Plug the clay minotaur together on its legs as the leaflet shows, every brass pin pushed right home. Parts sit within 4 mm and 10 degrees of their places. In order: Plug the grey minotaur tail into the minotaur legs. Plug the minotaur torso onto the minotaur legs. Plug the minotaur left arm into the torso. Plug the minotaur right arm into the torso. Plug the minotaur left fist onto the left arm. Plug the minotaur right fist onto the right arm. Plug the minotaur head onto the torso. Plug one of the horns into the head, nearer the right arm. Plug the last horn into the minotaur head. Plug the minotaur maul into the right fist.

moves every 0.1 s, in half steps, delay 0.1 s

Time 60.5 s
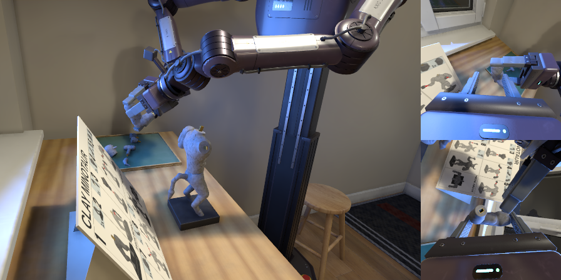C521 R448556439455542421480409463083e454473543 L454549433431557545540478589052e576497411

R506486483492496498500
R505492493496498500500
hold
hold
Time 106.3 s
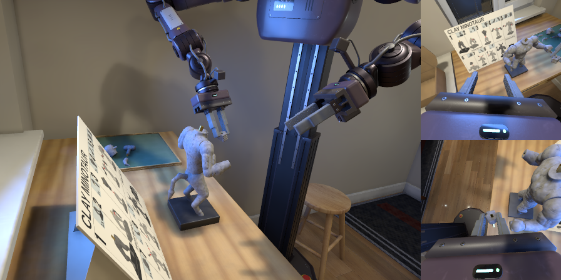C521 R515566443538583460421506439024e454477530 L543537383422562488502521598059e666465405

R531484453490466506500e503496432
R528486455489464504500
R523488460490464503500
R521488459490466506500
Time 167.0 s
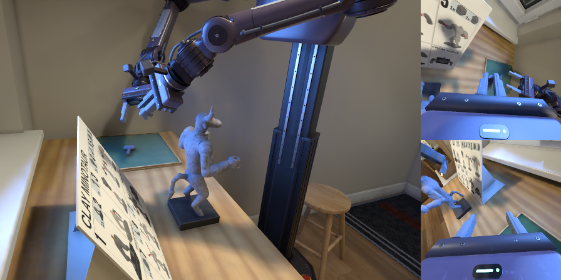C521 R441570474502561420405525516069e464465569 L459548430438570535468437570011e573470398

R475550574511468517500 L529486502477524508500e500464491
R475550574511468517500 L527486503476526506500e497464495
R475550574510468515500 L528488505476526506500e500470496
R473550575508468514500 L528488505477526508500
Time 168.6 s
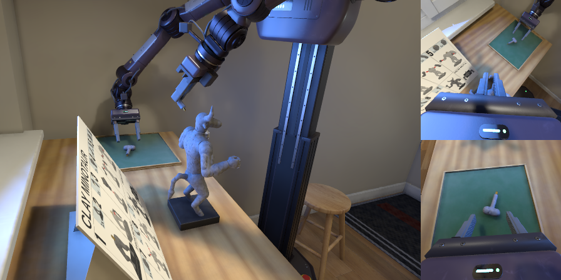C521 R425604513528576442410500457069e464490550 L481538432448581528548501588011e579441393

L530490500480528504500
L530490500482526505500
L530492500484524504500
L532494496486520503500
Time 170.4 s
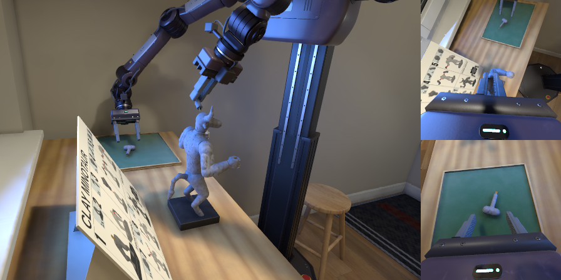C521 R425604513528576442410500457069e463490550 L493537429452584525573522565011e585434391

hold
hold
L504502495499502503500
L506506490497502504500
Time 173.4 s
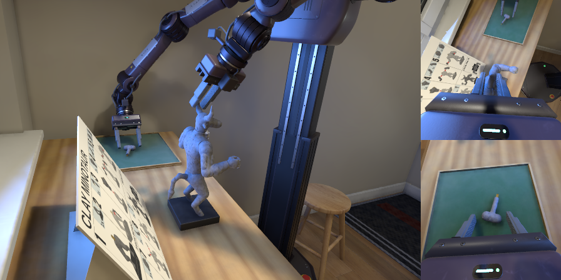C521 R428610508528577442410500457069e465494546 L495540425451584523572524565024e589439389

L502498503
R504498500
hold
R504498500500500500460
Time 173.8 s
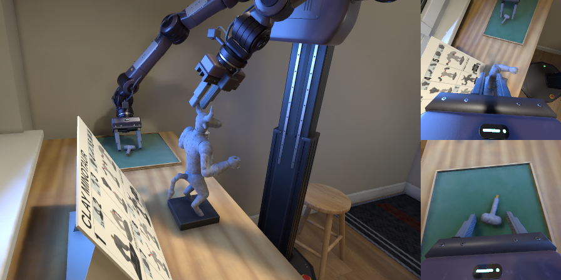C521 R428611507527577442410500457069e465496544 L494540425451584523572524565024e589439389

R504498500500500500460
R504498500500502500460
hold
R504498500500500500460
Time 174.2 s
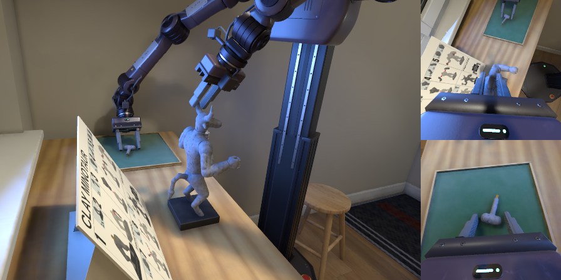C521 R428611507527577442409500458059e465496545 L494540425451584523572524565024e589439389

R505498502500498500460
R504498500500500500490
R504498500500500500490
R504498500501500502490
hold
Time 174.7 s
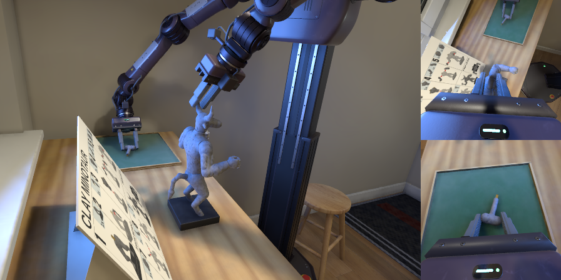C521 R428611507527577442409500458045e465496544 L494540425451584523572524565024e589439389

R504498500500500500500 L504498500
L511486496
L517472490501500502500
L525458479502500503500
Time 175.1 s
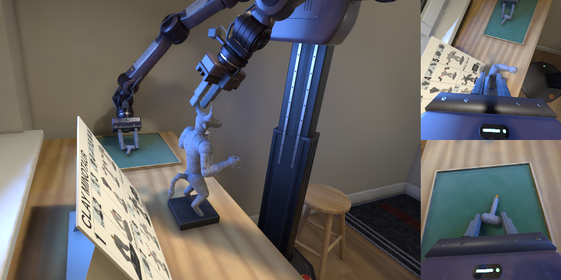C521 R428611507527577442409500458045e465496545 L495540425451584523572524565024e590438389

R504494500 L532450464501498506536
R504482500 L531448440501496513500
R503468501 L526450424501496518500e585510485
R504458503 L523452414502496520500e583520488
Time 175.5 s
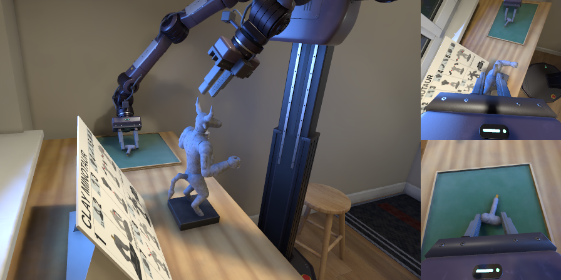C521 R428610507527577442409500458045e465494547 L501529416446581523570528566024e603434386

R504452503 L521458410503494521500e575518495
R504462503 L519458410501494522500e570530498
R503476501 L519460414500496521500e562530500
R503486498 L518468429501496518500
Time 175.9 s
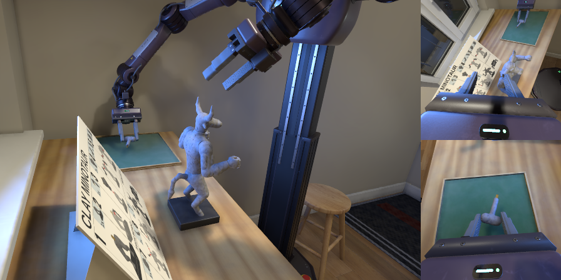C521 R428601507527577442409500458045e463485554 L505519396432570521562538569060e622439385

L514472442502496515500
L510482460500496509500
L508488477500498504500
L505492488
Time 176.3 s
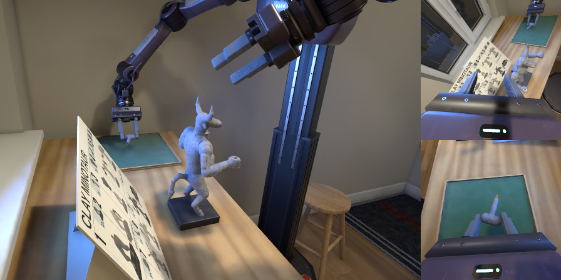C521 R428600507527577442409500458045e462484555 L508513383425563520555544571060e630442386

L503496498499500503500
R503498501
hold
R504496500
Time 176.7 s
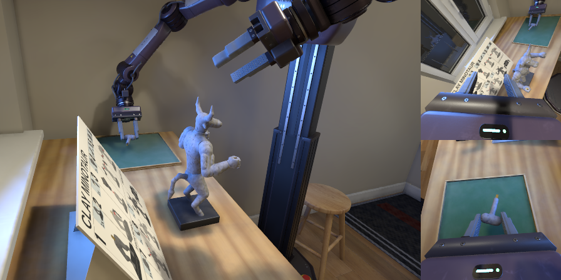C521 R428600507527577442409500458045e462484555 L508512382424561520554545571060e631442386

R515492494503506496500
R527486487502512492500
R541480479504520486500
R552474471506526483500
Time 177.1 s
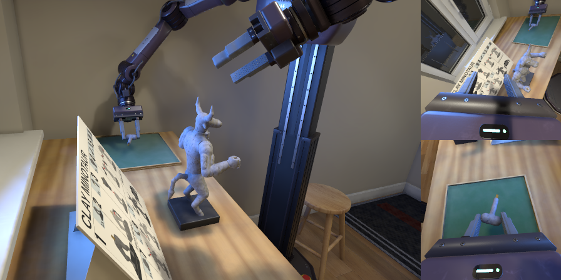C521 R431598505527577442408503462045e463482558 L508513382424562520554545571060e631442386

R561470466507528480500
R563468465507530480500
R562470463507530480500
R562470463506530478500
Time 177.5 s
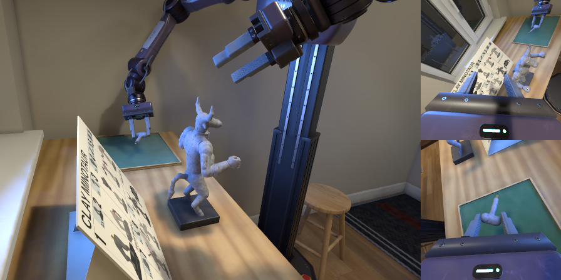C521 R443593498525576440403519483045e464475565 L508512382424561520554545571060e631442386

R560470464506530478500
R560470464504530479500
R563470465504530479500
R563470465506528478500
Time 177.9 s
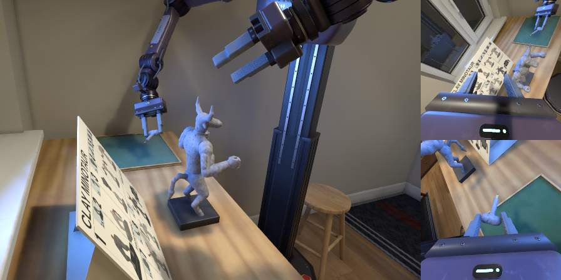C521 R455587491524576439406533504045e464469568 L508513382424562520554545571060e631442386

R563470465505528476500
R561470466505530476500
R561470466506530478500
R560470464504528479500
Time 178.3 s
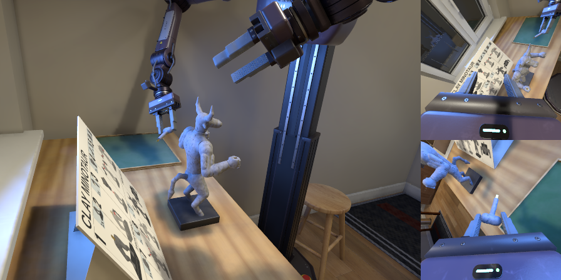C521 R468581483522574437416548527045e464466569 L508513382424561520554545571060e631442386

R562470463504528479500
R563470465505528476500e497506495
R563470465505528476500
R560470464504528477500
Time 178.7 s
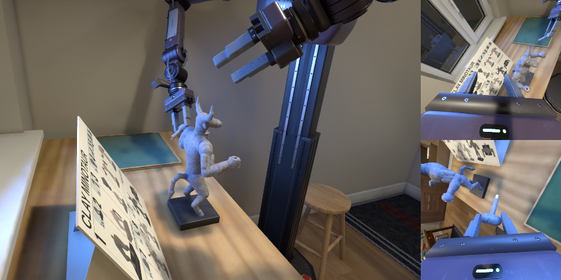C521 R482574475520574435434559546045e464466569 L508513382424561520554545571060e631442386

R561470466504528477500
R560470464504530477500
R562470463505530476500
R561470462505528476500
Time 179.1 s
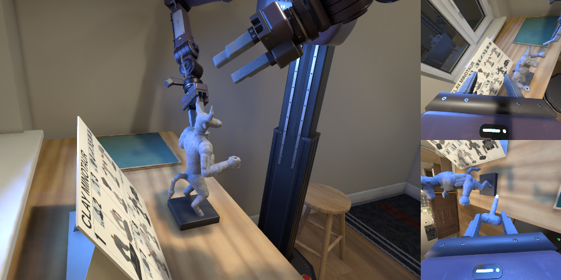C521 R496567465518572433461568563045e465470569 L508512381424561520554545571060e631442386

R557470459504526477500
R554470457504528477500
R550470454504528477500
R548468450503528476500
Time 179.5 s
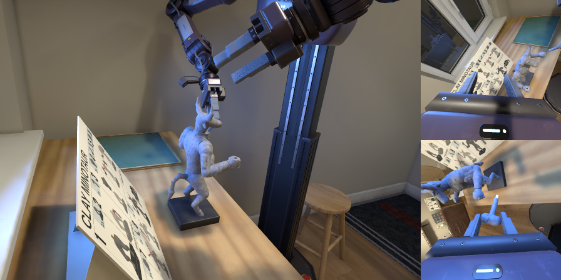C521 R509561456516572432488570571045e467480566 L508512381424561520554545571060e631442386

R543470446503528476500e512560464
R539470442503528476500
R532470439503528476500
R527470437503528476500
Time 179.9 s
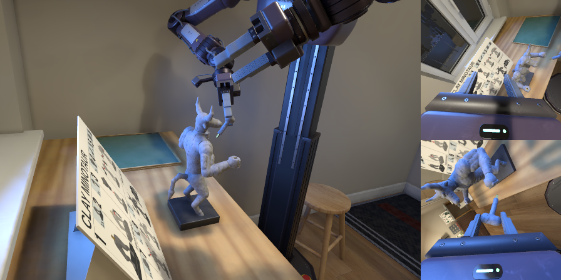C521 R519554444515570430518567572045e470493559 L508513381424561520554545571060e631442386

R519472435503526476500e538568449
R512472431503526476500e563580453
R507474430503528476500e602594457
R501476431503528476500e627592452
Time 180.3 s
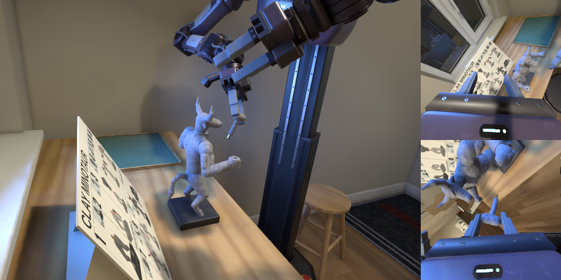C521 R523548428513569429545560567045e479509549 L508513381424561520554545571060e631442386

R497478433503528476500e624572443
R496478431503528476500e609552433
R495480434503526476500e593534428
R495484437501524477500e581522432
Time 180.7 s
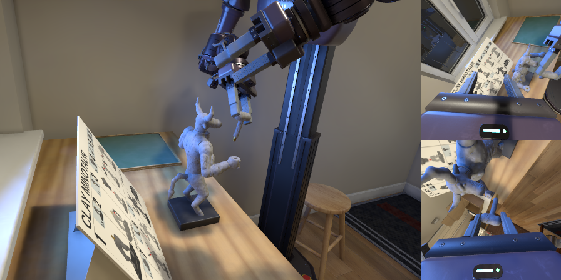C521 R522543412511569428569547555045e506525537 L508512381424561520554545571060e631442386

R495494446500518484500e561512445
R497504458500510491500e539504460
R497512479498506497500e522500481
R496518497e512500498
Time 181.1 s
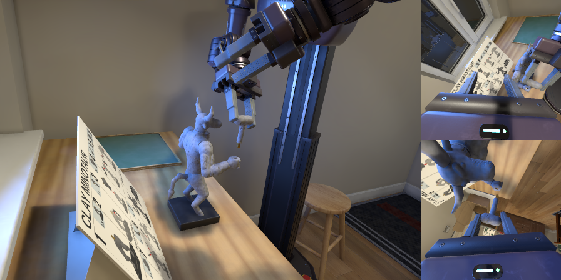C521 R521543399510568427581537546045e520528525 L508513381424561520554545571060e631442386

R498512505e512502500
Re515500494
hold
Re517500493
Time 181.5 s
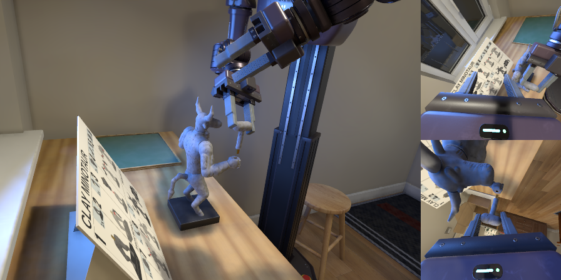C521 R521545399510568427582537545045e523528525 L508512381424561520554545571060e631442386

hold
hold
R499498503
hold
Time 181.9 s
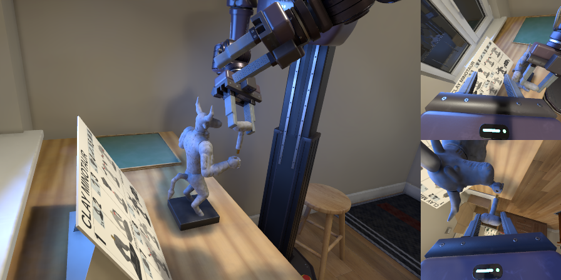C521 R521545398509568427582537544045e526529525 L508513381424561520554545571060e631442386

hold
hold
R500500504
R497500506
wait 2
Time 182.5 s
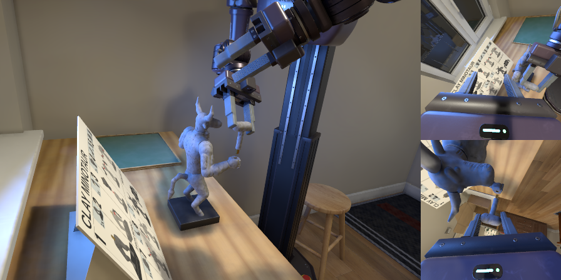C521 R521546399509568427582537544045e526529525 L508513381424561520554545571060e631442386

R497504502502500499500
R496510500e514498488
R496512500e518498492
R498512501e516498496
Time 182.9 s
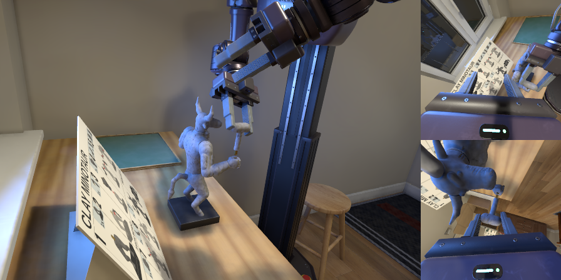C521 R520547398510568428582536545045e527528525 L508512381424561520554545571060e631442386

R499508503e514500497
R500506504e513500495
Re515498494
L499498503
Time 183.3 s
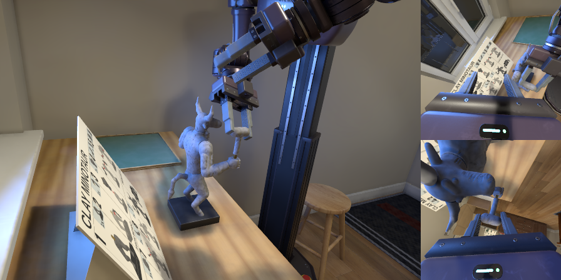C521 R520549398510568427582536545045e531528525 L508513381424561520554545571060e631442386

hold
R497500504
hold
hold
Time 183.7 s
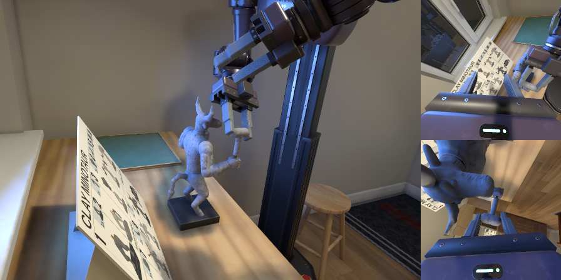C521 R520549398510568427582536545045e532528525 L508513381424561520554545571060e631442386

hold
hold
hold
Re480502497
Re462504498
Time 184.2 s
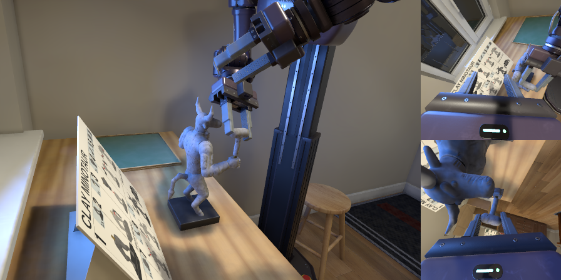C521 R520549398510568427582536545045e532528525 L508513381424561520554545571060e631442386

R499500503e465502499
R499504503e480500497
R500506504
R500506504
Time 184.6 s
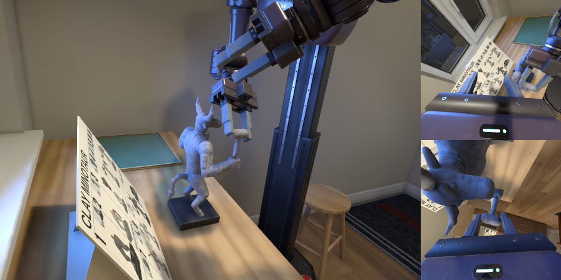C521 R520550398510568427582536545045e526528525 L508513381424561520554545571060e631442386

R499506503501500497500
R496502500504500491500
R491496500507500487500
R490496499507500484500
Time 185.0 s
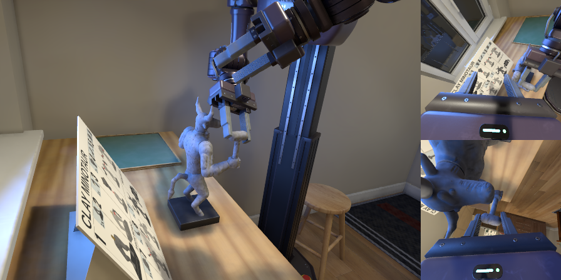C521 R519551398513569429583531546045e527528524 L508513381424561520554545571060e631442386

hold
R499498503500502500500
R503498505497500506500e496502514
R504500507494500510500e498502517
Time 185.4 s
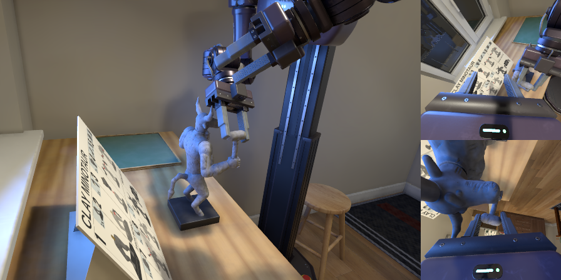C521 R518551397516570430585527546045e531528519 L508513381424561520554545571060e631442386

R506500506494500510500e495502519
R506500506494500510500e493502516
R503500505496500509500e497500511
hold
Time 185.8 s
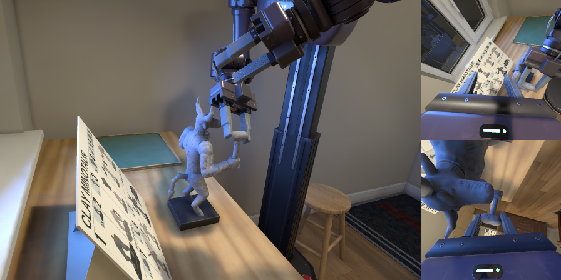C521 R519551398511568428583534545045e531528524 L508513381424561520554545571060e631442386

Re512498493
R499498503e520498491
Re516498491
hold
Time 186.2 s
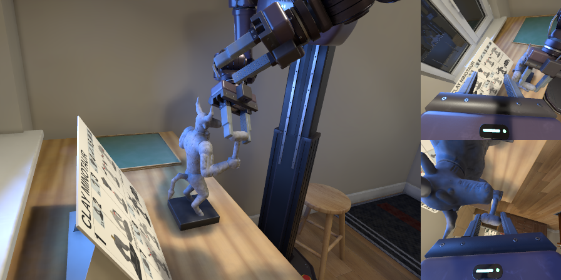C521 R519551398510568427582536545045e533528525 L508513381424561520554545571060e631442386

hold
R499498503500500500513
hold
hold
hold
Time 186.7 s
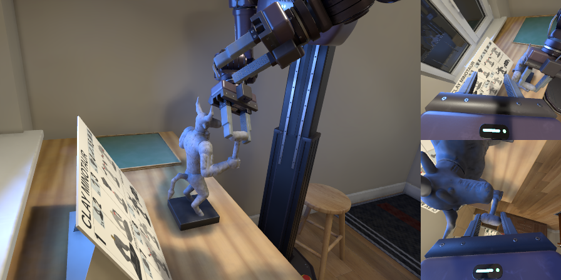C521 R519551398510568427582536545045e534528524 L508513381424561520554545571060e631442386

hold
hold
R500498504
R500492512
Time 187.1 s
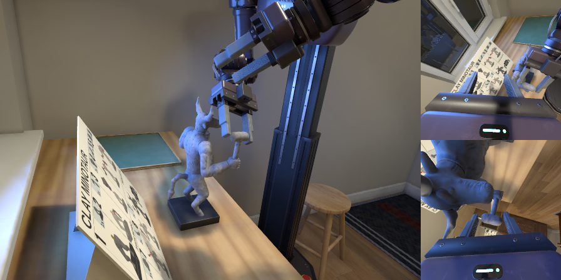C521 R519551398510568427582536545058e534528525 L508513381424561520554545571060e631442386

R498482522
R501472534
R505462543500500500516
R519458551
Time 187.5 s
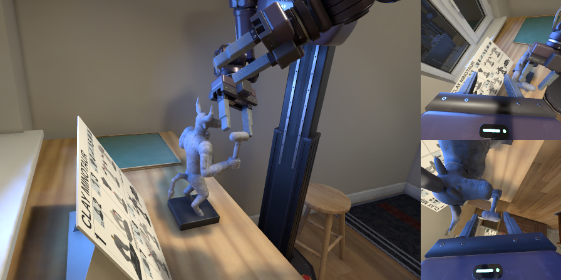C521 R519548402510568427582536545058e536528527 L508513381424561520554545571060e631442386

R535458554500500500523
R538464548
R533472539
R524482528
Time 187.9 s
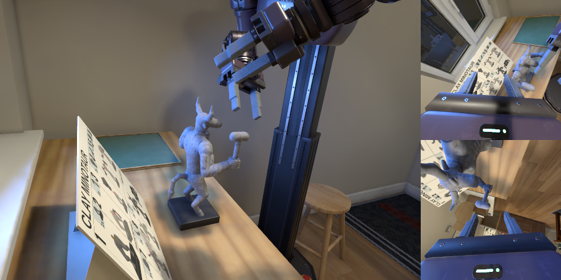C521 R526539413509568427582536545066e540526537 L508512381423561520554545571060e631442386

R516490516
R508494507
hold
hold
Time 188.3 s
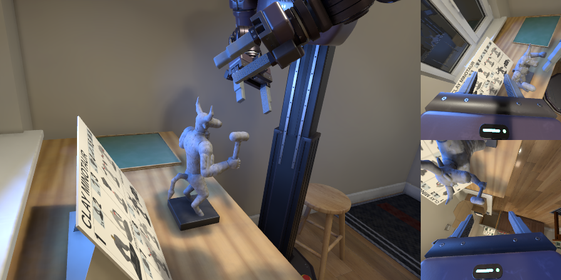C521 R529536416509568428582536545081e537526541 L508513381424561520554545571060e631442386

R500498504
hold
hold
hold
